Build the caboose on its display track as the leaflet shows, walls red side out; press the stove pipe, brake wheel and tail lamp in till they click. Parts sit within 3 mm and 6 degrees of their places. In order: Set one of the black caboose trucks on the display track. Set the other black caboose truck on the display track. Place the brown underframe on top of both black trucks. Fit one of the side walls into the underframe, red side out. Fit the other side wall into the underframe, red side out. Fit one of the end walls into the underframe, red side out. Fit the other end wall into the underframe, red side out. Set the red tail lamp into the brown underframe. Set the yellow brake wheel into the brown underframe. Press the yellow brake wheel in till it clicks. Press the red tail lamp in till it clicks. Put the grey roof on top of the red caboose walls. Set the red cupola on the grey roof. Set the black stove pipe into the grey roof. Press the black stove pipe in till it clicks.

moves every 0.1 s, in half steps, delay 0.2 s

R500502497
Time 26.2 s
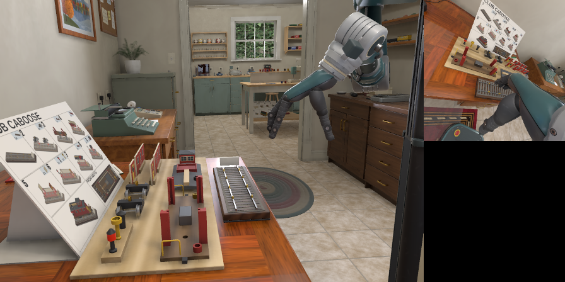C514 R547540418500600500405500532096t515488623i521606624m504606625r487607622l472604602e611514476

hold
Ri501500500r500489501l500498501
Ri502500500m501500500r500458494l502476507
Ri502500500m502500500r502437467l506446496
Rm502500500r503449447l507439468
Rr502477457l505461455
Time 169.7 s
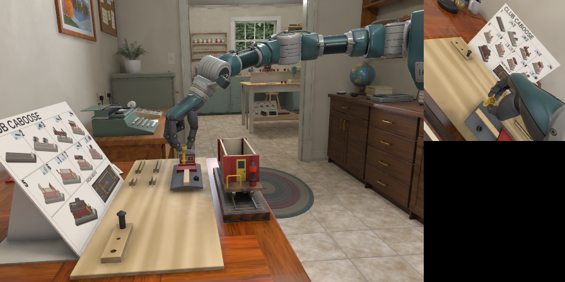C514 R480553462501600499407501463013t514531624i524559626m506559625r490543556l478542551e565491522

R572448561501502493500e529460603
R586476572502502491500e541476616
R593496576501500490500e547492615
R595506577500500487500e553498610
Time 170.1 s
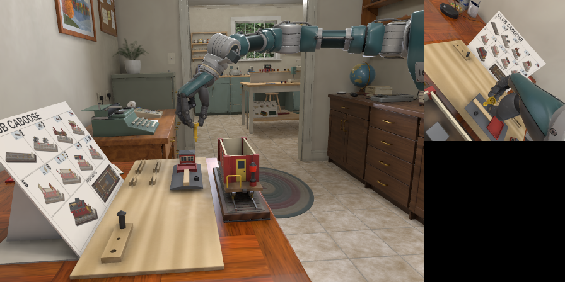C514 R490539471503600499407503463013t514531624i524559626m506559625r490543556l478542551e568482535

R593508576502500488500
R591510575502500488500
R582520567501500490500
R561544549499500492500
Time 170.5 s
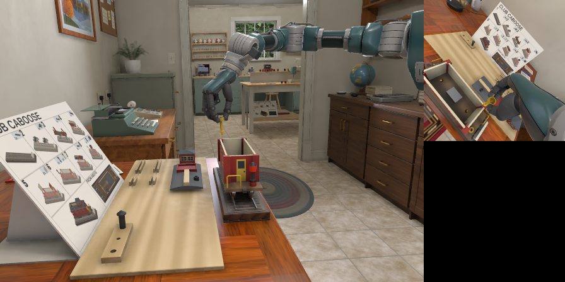C514 R509540487510600500407509463013t514531624i524559626m506559625r490543556l478542551e577480555

R536566528
R518570510
R507556501501500498500e508510509
R504538498
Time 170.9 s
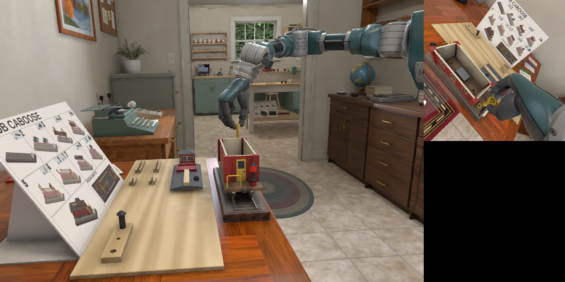C514 R519548496514599499408512463013t514531624i524559626m506559625r490543556l478542551e586484567

R504522498t504515495i498489496
R504512498
hold
hold
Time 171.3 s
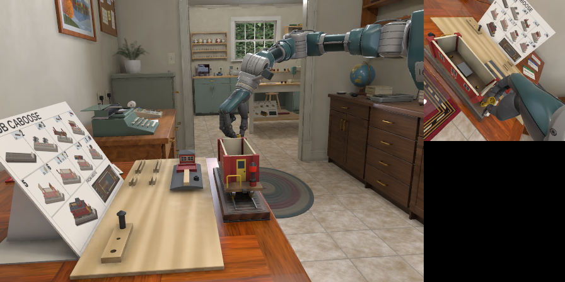C514 R519555496514599500408513463013t515531624i525559626m506559625r490543556l478542551e585486566

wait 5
R503502497
hold
hold
hold
R501504496
R500508497500502500500
R498510499
R498508499
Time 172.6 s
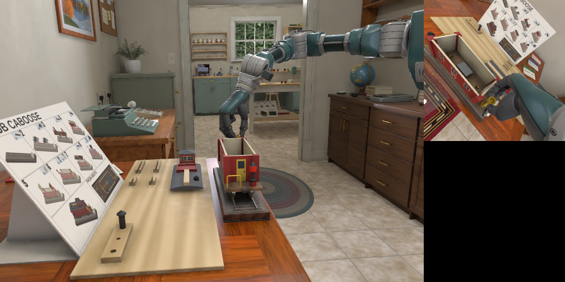C514 R519556496514599500408513463013t515531624i525559626m506559625r490543556l478542551e585486566

hold
hold
hold
hold
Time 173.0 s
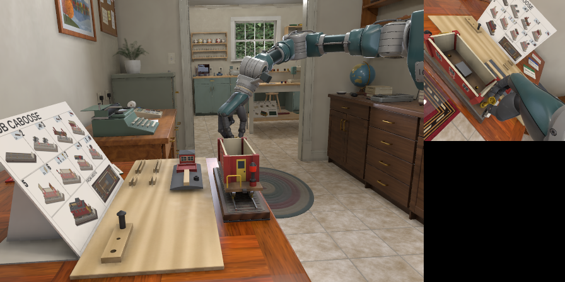C514 R518557496514599499408513464013t515531624i525559626m506559625r490543556l478542551e584487565

hold
R503502500
R504504501
hold
R504504498
R500504497t503515496i497488496m500496499
hold
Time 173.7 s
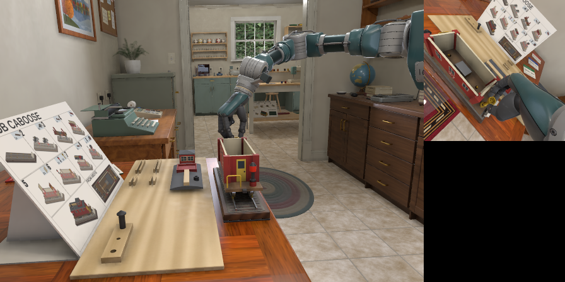C514 R518557496514599499408513464013t515531624i525559626m506559625r490543556l478542551e584487565

R500502497
R503502497500498503500
R507502498499498510500
R516502500499500520500
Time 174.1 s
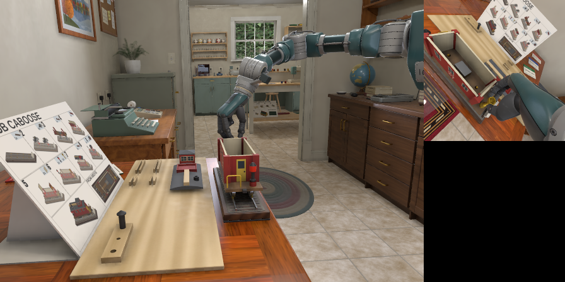C514 R517558496514599499408513464013t515531624i525558626m507560625r490543556l478542551e584487565

R524502499498500527500
R527502499498500530500
R518502497499500520500
R510502495499500510500
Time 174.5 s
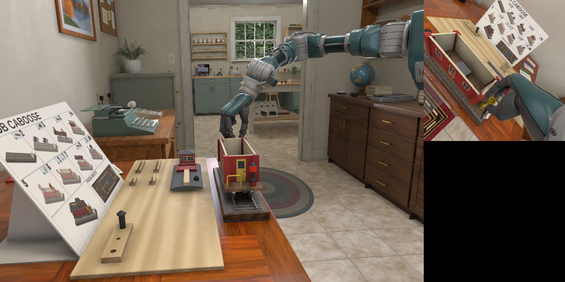C514 R519558496502600499407502464013t514531624i525558626m507560626r490543556l478542551e587488569

hold
hold
R504502498
hold
